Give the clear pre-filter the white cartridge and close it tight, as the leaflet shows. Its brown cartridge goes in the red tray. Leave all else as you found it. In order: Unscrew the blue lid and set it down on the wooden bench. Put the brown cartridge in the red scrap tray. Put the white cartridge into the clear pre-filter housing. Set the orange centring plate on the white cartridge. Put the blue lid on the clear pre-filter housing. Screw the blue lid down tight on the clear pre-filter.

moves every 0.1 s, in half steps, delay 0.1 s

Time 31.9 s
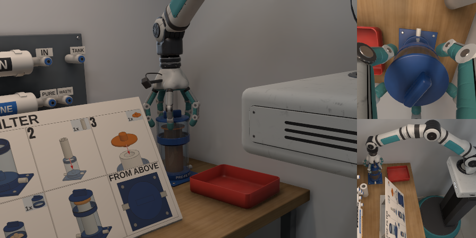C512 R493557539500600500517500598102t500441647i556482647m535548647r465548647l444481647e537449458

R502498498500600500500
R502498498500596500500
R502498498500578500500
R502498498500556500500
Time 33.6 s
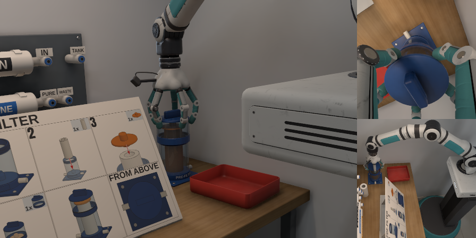C512 R493557539500600500560500580088t500449647i549484647m531542646r469542647l451484647e537449458

R502496500500398500500t500524493i467511489m479472489r522472489l532511489
R502496500500398500500t500522494i470510491m481475491r520475491l529510491
R504496500500398500500t500519495i473509492m483477492r519478492l526509492
R502496500500398500500t500518495i475508493m484478493r518479493l525509493
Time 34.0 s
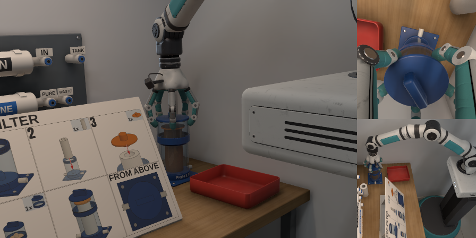C512 R493557539500600500486500599086t500449647i548485646m530542646r469541646l451484646e537449458

R502496500500400500500m484479493l524509493
R502496500500400500500i476508493r517480493
R502496500500398500500i475509493r518479493
R502496500500398500500m483478493l525509493
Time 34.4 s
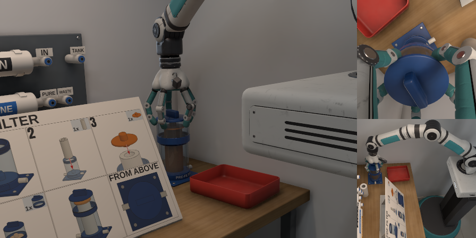C512 R493557539500600500421500561087t500449646i548484646m530542646r469541646l451484646e537449458

R502496500500398500500
R502496500500398500500
R502496500500398500500
R502496500500398500500
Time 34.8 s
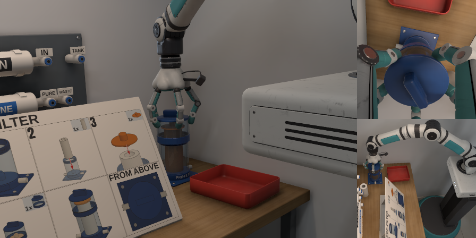C512 R493557539500600500401500488087t500449646i548485646m530542646r469541646l452484646e537448458

R502496500500400500500
R502496500500400498500
R502496498500398498500
R502496498500398500500m483479493r518480493l524509493
